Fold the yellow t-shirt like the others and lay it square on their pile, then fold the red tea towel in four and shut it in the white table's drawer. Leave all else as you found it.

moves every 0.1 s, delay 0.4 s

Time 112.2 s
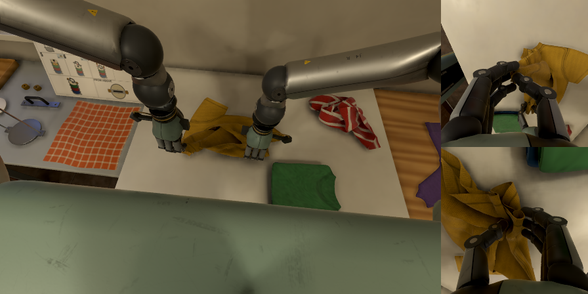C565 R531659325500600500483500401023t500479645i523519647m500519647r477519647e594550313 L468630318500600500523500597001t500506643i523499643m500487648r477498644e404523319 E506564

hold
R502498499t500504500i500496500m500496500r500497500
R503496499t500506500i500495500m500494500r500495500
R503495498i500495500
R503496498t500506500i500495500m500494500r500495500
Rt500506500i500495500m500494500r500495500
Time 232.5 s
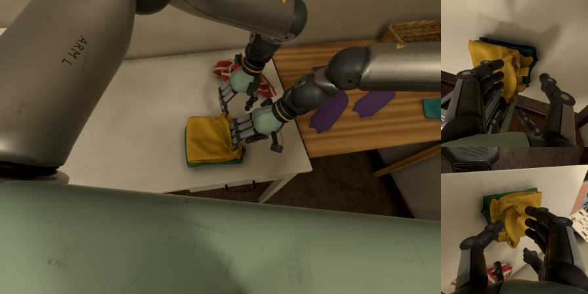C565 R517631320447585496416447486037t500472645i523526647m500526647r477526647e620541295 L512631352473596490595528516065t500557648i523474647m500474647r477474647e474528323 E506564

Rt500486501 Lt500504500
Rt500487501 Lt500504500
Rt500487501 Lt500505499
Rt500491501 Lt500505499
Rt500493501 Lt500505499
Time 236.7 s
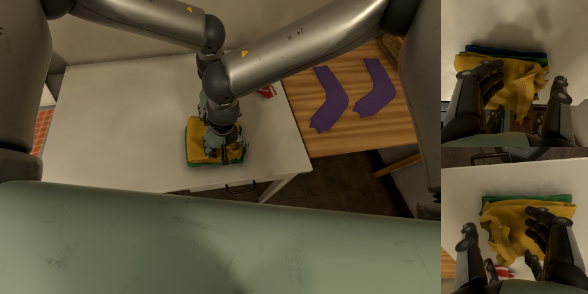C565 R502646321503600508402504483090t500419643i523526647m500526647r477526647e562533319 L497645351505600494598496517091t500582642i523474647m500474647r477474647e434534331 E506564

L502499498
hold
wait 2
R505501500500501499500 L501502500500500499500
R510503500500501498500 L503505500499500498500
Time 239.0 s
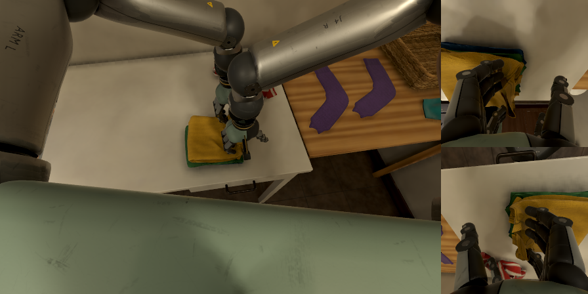C565 R518642323507599508402508484091t500418642i523526647m500526647r477526647e573528317 L511642353510599494598492517091t500582642i523473647m500474647r477474647e443535331 E506564

R502499499 L504496499501500501500
R506498500500500501500 L509493499
R511497501500500502500 L513494500500500502500
R515497501500500503500 L515496501500500503500
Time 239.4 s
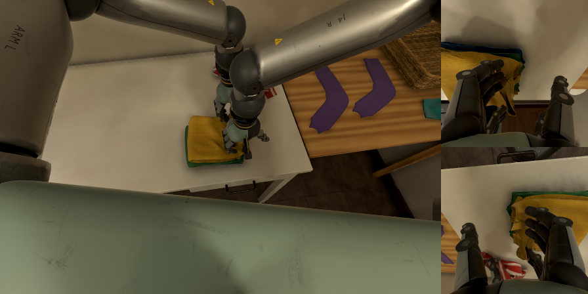C565 R518641323507599508402508484091t500418642i523526647m500526647r477526647e574528317 L512642353510599494598492517091t500582642i523473647m500474647r477474647e444535331 E506564

R516499502500500503500 L516499502500500503500
R516502502500500502500 L516502502500500502500
R515506501500500502500 L515506502500500502500
R515508502500500502500 L515508502500500502500
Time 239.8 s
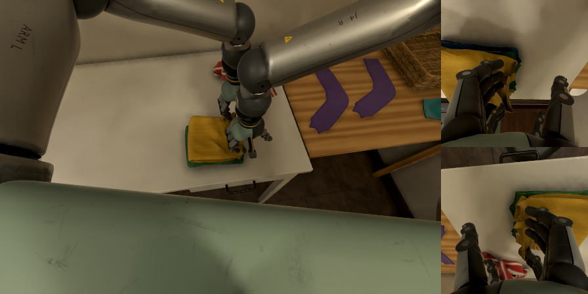C565 R522641324505600508402507484091t500418642i523526647m500526647r477526647e578527316 L516640354507600494598494517091t500582642i523473647m500474647r477474647e448534331 E506564

R515509502500500502500 L516509502500500502500
R515509502500500502500 L516509501500500502500
R516508502e516503494 L515508501
R515504502500500501500e513501494 L515504502
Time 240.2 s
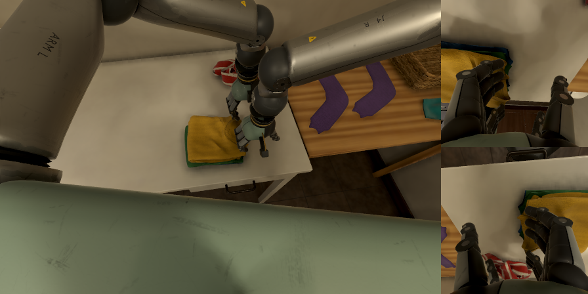C565 R529643325502600508401503483091t500418642i523526647m500526647r477526647e587528314 L523642355504600494599497517091t500582642i523473647m500474647r477474647e458536330 E506564

R514499502e514498493 L514499502
R514495501 L514495502
R513489501 L513489501
R511482501 L511482501
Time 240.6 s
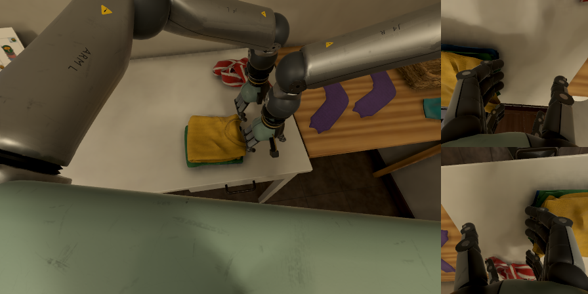C565 R535646326499600507401500483091t500418642i523526647m500526647r477526647e594531311 L529645356501600493599500517091t500582642i523473647m500474647r477474647e468540327 E506564

R508476501500500499500 L509475501500500499500
R506474501501500498500 L505474500501500498500
R502482500 L502482499
hold
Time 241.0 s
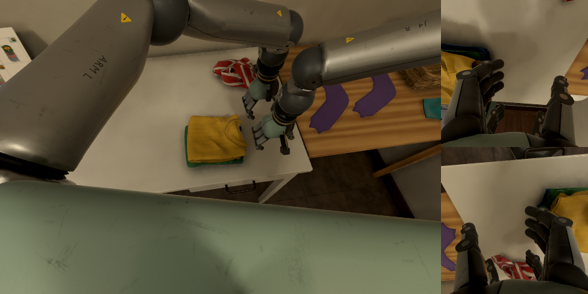C565 R542643327499600507401500483091t500418642i523526647m500526647r477526647e600529307 L536642357501600493599500517091t500582642i523473647m500474647r477474647e475541325 E506564

hold
hold
hold
R499499498500500499500
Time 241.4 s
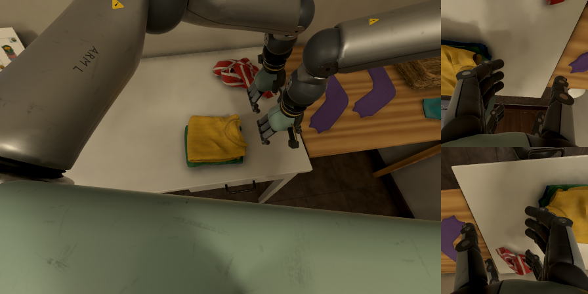C565 R544635328500600508401502483091t500418642i523526647m500526647r477526647e604523304 L539634358503600494599498517091t500582642i523473647m500474647r477474647e476535324 E506564

L497498498
hold
L497499499
hold
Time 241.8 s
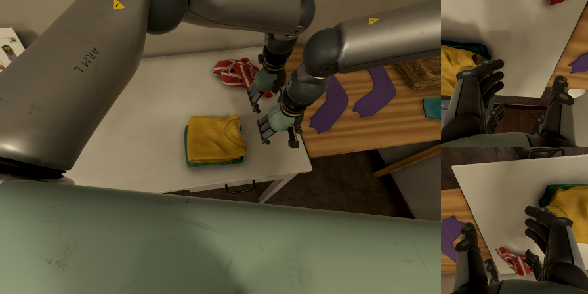C565 R544635328500600508401502483091t500418642i523526647m500526647r477526647e603523304 L539634358503600494599498517091t500582642i523473647m500474647r477474647e476535324 E506564

hold
hold
B503500498
B511501494
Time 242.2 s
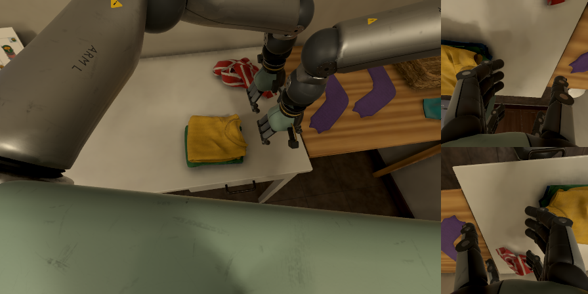C565 R544635328501600508401502483091t500418642i523526647m500526647r477526647e603523304 L538634358503600494599498517091t500582642i523473647m500474647r477474647e476535324 E506564

B523503489
B533504485
L499502504499500500500 B540505482
B544505480
B542505480
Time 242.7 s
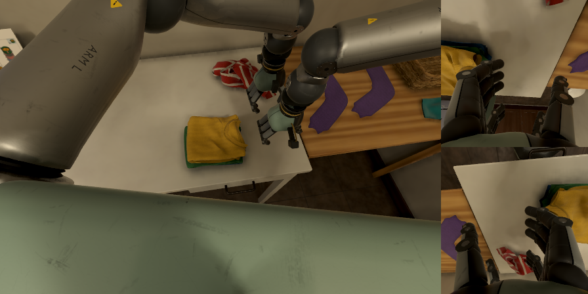C565 R544635328501600508401502483091t500418642i523526647m500526647r477526647e603523306 L538634358503600495599498517091t500582642i523473647m500474647r477474647e476535326 E506564

B536504483
B527503487
B516502492
hold
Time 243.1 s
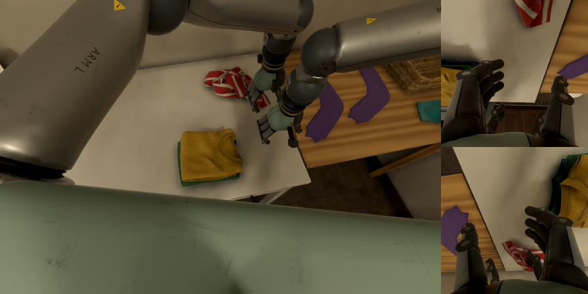C565 R544635328501600507401502483091t500418642i523526647m500526647r477526647e603523304 L538635358503600493599498517091t500582642i523473647m500474647r477474647e476536324 E506564

hold
hold
hold
hold
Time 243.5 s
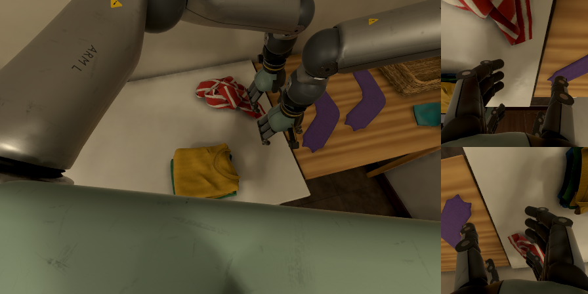C565 R544635327501600507401502483091t500418642i523526647m500526647r477526647e603522302 L538634357503600494599498517091t500582642i523473647m500474647r477474647e475535322 E506564

hold
hold
hold
R499499499500498500500t500505502i500499500m500498500r500499500 L497498499t500495502i500496500m500496500r500496500
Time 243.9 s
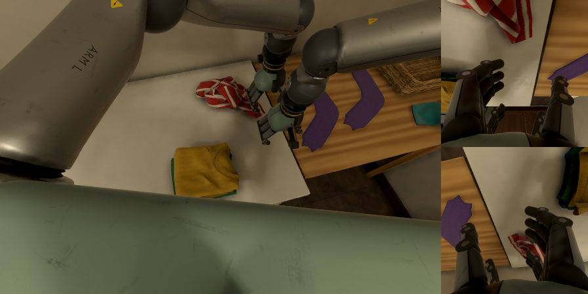C565 R544635328501600508401502483091t500418642i523526647m500526647r477526647e603523305 L538634358503600494599498517091t500582642i523473647m500474647r477474647e476535325 E506564

R501499502500497500500t500511503i500495500m500495500r500495500 L496498501500501500500t500489503
R502499505500494500500t500513502m500496500 L494497503500502500500t500486502
R503499508500491500500t500513501i500497500 L492496505501502500500t500486501
R504500510499489499500t500511500 L489495506501503500500t500489500
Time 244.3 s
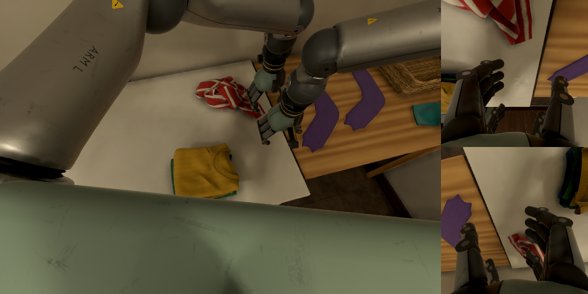C565 R544635327501600508401502483091t500418642i523526647m500526647r477526647e603523304 L538634358503600494599498517091t500582642i523473647m500474647r477474647e476535324 E506564

R505500512499487499500t500510500 L488494507501504500500t500490500
R505500513500484500500t500511499 L486494509501504500500t500490500
R506500515500482500500t500511499 L485494511501504500500t500489500
R505500516499482499500t500511500 L485495511501505500500t500488500
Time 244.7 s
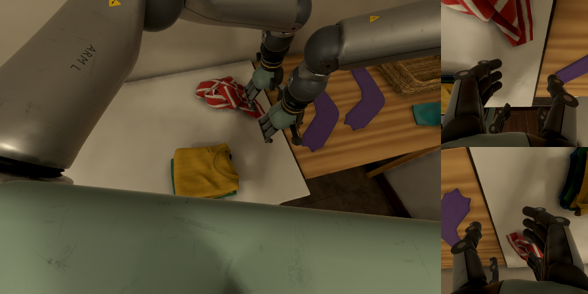C565 R545635330500600507403502475074t500431645i523522647m500522647r477522647e604523304 L536633359503600494599498515081t500569645i523470647m500470647r477470647e474534324 E506564

R504500516499482499500t500511500 L485496511501505501500t500488500
R504500516499481500500t500512500e499507503 L484496511501505501500t500488500
R503500515500482500500t500513500e499508503 L485496511501505500500t500488500
R502501514500482500500t500512500 L485497510501505500500t500489500
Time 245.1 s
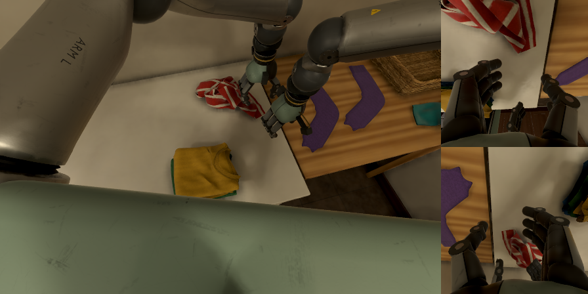C565 R548635336500600505412502453060t500444645i523522647m500522647r477522647e604523303 L531631364502600496600498509069t500557645i523470647m500470647r477470647e471532325 E506564

R501501515499481499500t500512500 L485498510502505500500t500489500
R499501514499482499500t500512500 L484498510502504500500t500498499i500502499m500502499r500502499
R498501514500482500500t500512500e493509507 L484498511501504500500t500499500i500500499m500500499r500500499
R497501514500482500500t500502500i500499500m500499500r500499500e491510508 L486498511501505500500t500497500i500499500m500499500r500499500
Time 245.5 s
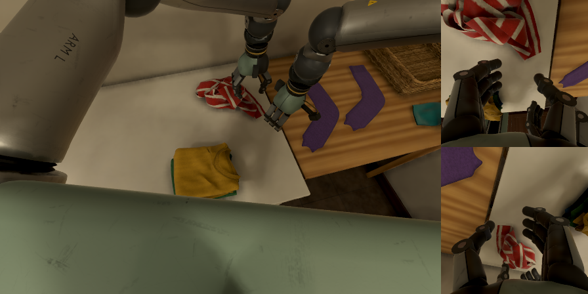C565 R550636343499600503428501430048t500457645i523522647m500522647r477522647e603524304 L525630369501600497600499501056t500543645i523470647m500470647r477470647e469530326 E506564

R497502514500482500500t500505498i500496499m500496499r500497499 L486499511501505500500t500495499i500501500m500501500r500501500
R496503513500482500500t500503500i500499500m500499500r500501500 L486499511501505500500t500490498i500504500m500504500r500504500e498510503
R495503513501482500500t500502500r500500499e488508508 L485500512501506500500t500499499i500499500m500500501r500499500
R494504514501482500500t500507498i500498499m500498499r500498499e489512508 L485501511500506500500t500501500m500498500r500498500
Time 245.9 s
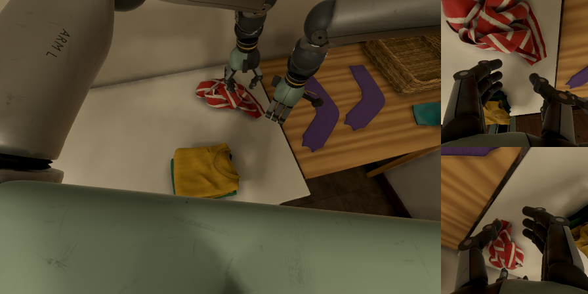C565 R551636350500600501451500413034t500470645i523522647m500522647r477522647e600526307 L519629375501600499600499494048t500536645i523471646m500471646r477471646e466529326 E506564

R495505514501481500500t500502500i500501500m500501500r500501500e487510508 L485502511500506500500e501510502
R495506513501481500500t500502500i500499500m500500499r500500501 L487502510500507500500t500501501e501512502
R495507513501482500500t500500501i500502501m500502501r500502501e485509508 L486503511500507500500e503512501
R494508513501482500500e487514508 L486505511500506500500e503514501
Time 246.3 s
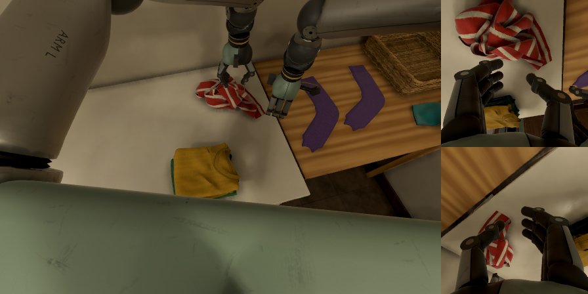C565 R549638356499600500477499403029t500474645i523520646m500520647r477521646e595528310 L513629380501600500599500485040t500530644i523472646m500472646r477472646e463531327 E506564

R494508514501482500500 L486505511501506500500e503514501
R494509514501482500500 L486506511501506500500e504511500
R494509513501482500500e485515507 L486506510500506500500e507511499
R494509512501483500500e485518507 L487506509500506500500
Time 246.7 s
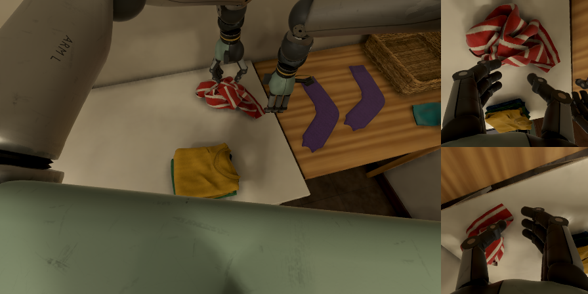C565 R547641363500600499505499400026t500477644i523520646m500520646r477521646e590531313 L507631386500600500597500475045t500532645i523469646m500470646r477470646e462534328 E506564

R495508511501486500500 L490505509500506500500
R495507508501488500500 L491505506500505500500
R496505506501490500500 L493504504501503500500
R496503504501493500500e493509503 L494502503501502500500
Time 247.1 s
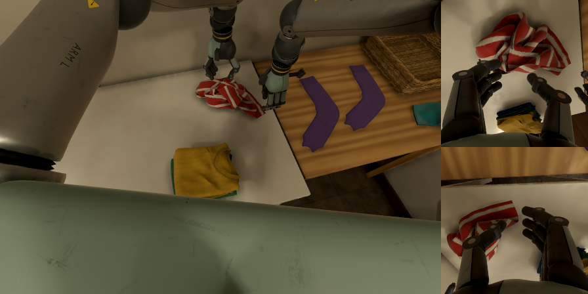C565 R545645369500600499533500405027t500477645i523521647m500522647r477522647e584536316 L501633391500600500594500466045t500532645i523469646m500469646r477470646e463537329 E506564

R498501502501496500500e495511501 L495501501
hold
R500499499
R500497500500500500500 L499497498500500500500
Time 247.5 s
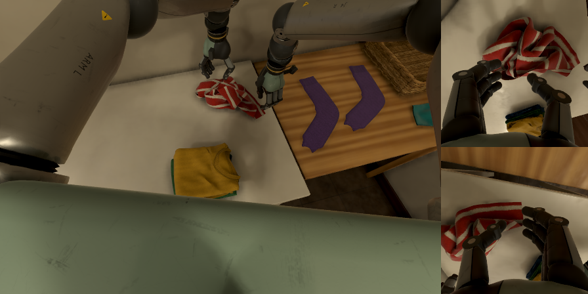C565 R543649374500600500550500413027t500477645i523521647m500522647r477522647e578539317 L498636395500600500591500460045t500532645i523469646m500469646r477470646e464541328 E506564

R500500498
hold
hold
hold
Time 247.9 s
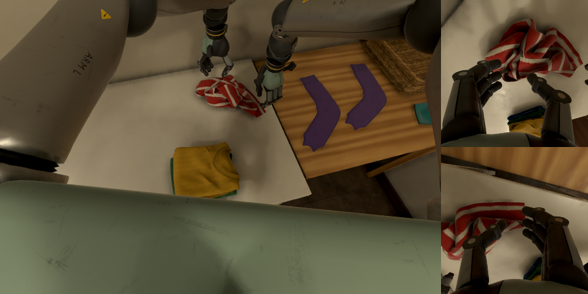C565 R542647375500600500553500415027t500477645i523521647m500522647r477522647e578539317 L497634396500600500591500459045t500532645i523469646m500469646r477470646e464540328 E506564

R499501499 L500501497499500498500t500496500i500503500m500503500r500503500
R499503499 L500502497498500496500t500495500i500506500m500505500r500505500
R500506499 L500504498497500493500t500495500
R500509499 L502506498496500490500t500495500m500504500r500505500
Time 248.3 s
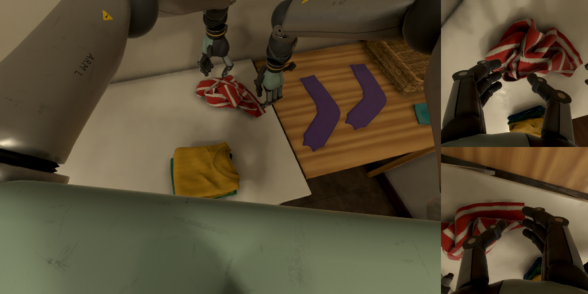C565 R542647375500600500553500415027t500477645i523521647m500522647r477522647e578539318 L497635396500600500591500458045t500532645i523469646m500469646r477470646e464540328 E506564

R499511499 L502507497495500489500t500495500i500504500m500504500r500505500
R499511498 L502507497495500489500i500504500m500504500
R499510499 L503507497495500489500t500497499i500501500m500501500r500501500
R499510499 L503507496495500488500t500493498i500503500m500503500r500503500
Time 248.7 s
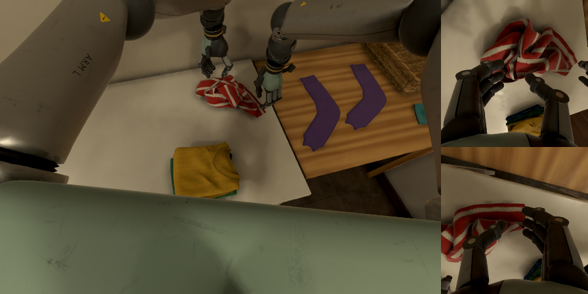C565 R542650375500600500553500415027t500477645i523521647m500522647r477522647e578540318 L498636396508600496591491458036t500528645i523474646m500474646r477474646e462542329 E506564

R499511498 L502507496495500488500t500499500i500501500m500502500r500501500
R500510499 L501507497496500489500t500496499i500501500r500502500
R500507499e497513501 L501505497497500492500t500502501r500500501
R500504499e498513501 L501502497498500495500
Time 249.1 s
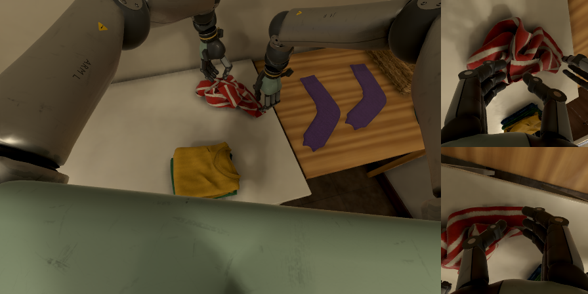C565 R542655375500600500553500415027t500477645i523521647m500522647r477522647e577544318 L500640396524596488588473460028t500523645i523477646m500477646r477478646e458547330 E506564

hold
L501499497500500499500r500500499
R500499498 L500499497r500500499
hold
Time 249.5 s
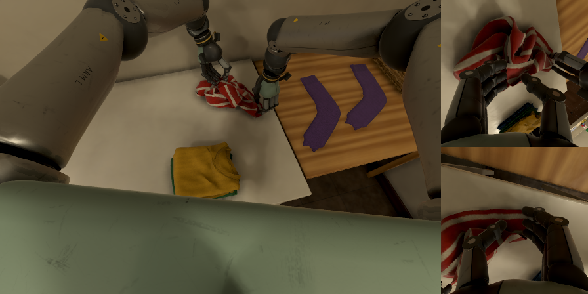C565 R542659375500600500553500415027t500477645i523521647m500522647r477522647e576548318 L501642395537591483583459461024t500521644i523479646m500479646r477479647e456553330 E506564

hold
hold
hold
L500499496
hold
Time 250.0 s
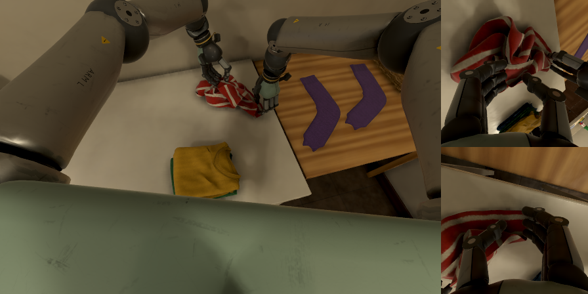C565 R542659375500600500553500415027t500477645i523521647m500522647r477522647e576549318 L501643395538591482582458462026t500522645i523479646m500479646r477479646e456554330 E506564

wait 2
R500501499
R500505499
R500508498
R500508498
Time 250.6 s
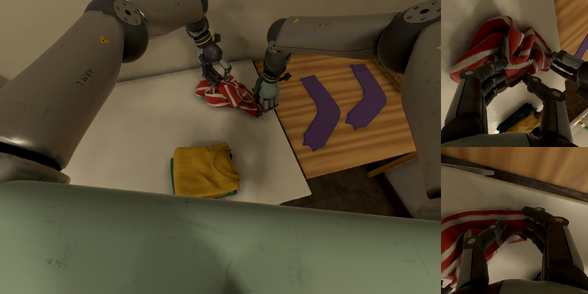C565 R542659375500600500553500415027t500477645i523521647m500522647r477522647e576549318 L501643395538591482582458462026t500522645i523479646m500479646r477479646e455554330 E506564

R500507499
hold
hold
R500503499500500500500i500501500m500501500
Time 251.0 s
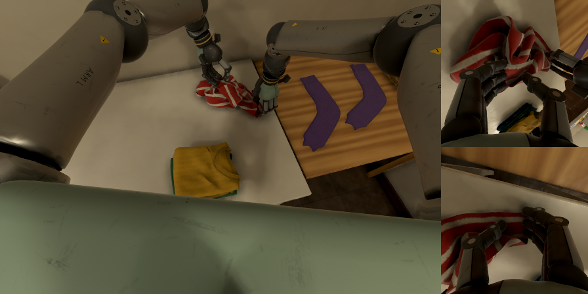C565 R542662375500600500553500415027t500477645i523521647m500522647r477522647e576551318 L501643395538591482582458462026t500522645i523479646m500479646r477479646e455554330 E506564

hold
Rt500499500
hold
R501502498
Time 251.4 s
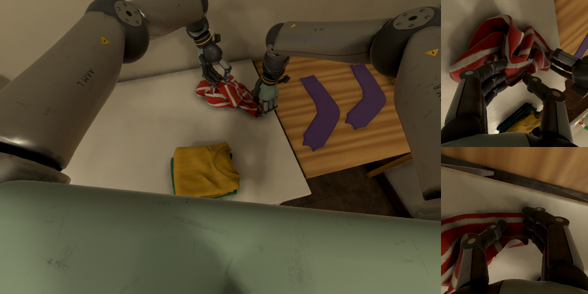C565 R542662376500600500553500415027t500477645i523521646m500521646r477522647e575551319 L501643395538591482582458462026t500522645i523479646m500479646r477479646e456554331 E506564

Rm500500501
Rt500499501
R500502498i500500501
Rt500499501
Rm500501501
R500502499t500503500i500497500m500497500r500497500
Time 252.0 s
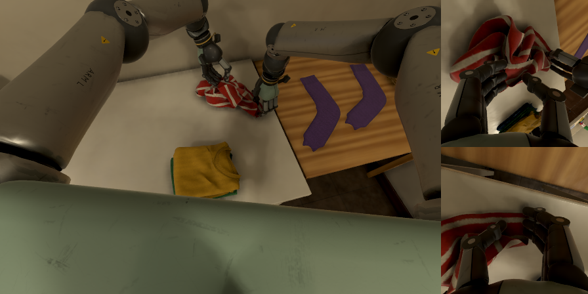C565 R542662375500600500553500415027t500477645i523522647m500522646r477522646e575551319 L501643395538591482582458462026t500522645i523479646m500479646r477479646e456554331 E506564

R499502500t500505500i500495500m500495500r500495500
R499502501t500505500
R498503500t500505500i500495500m500495500r500495500
R498503500t500502500i500499500m500499500r500499500
R498502500499500500500t500507498i500496499m500497499r500496499
R499502500t500512495i500493498m500494498r500494498
R499503499t500513495i500492498m500493498r500493498
